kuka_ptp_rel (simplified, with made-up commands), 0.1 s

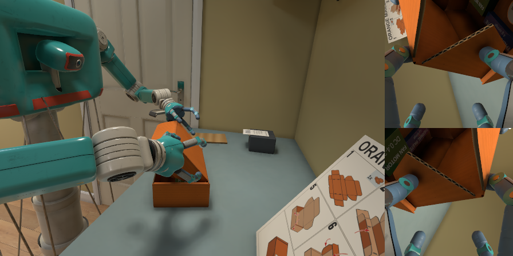R joints 30 36 -37 88 96 -40 -14, 518 -95 157, 33 86 -39, 72 3 69, 90, tips 0 -52 123, 53 0 123, 0 52 123, -52 0 123. L joints 13 43 -36 115 38 -29 47, 466 143 156, 66 -65 -39, -68 -29 -68, 91, tips 0 52 123, 52 0 123, 0 -52 123, -52 0 123. Torso joints 543. Base. Camera 605 -529 373, -16 94 -30, 98 18 2

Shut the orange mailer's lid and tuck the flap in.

R: PTP_REL {A1 -2.03, A2 -1.07, A3 1.11, A4 0.11, A5 0.95, A6 1.14, A7 -5.15}
R: GRIP(89.6)
L: PTP_REL {A1 -1.77, A2 -1.12, A3 0.02, A4 -0.43, A5 -3.10, A6 2.52, A7 -1.70}
L: GRIP(90.3)
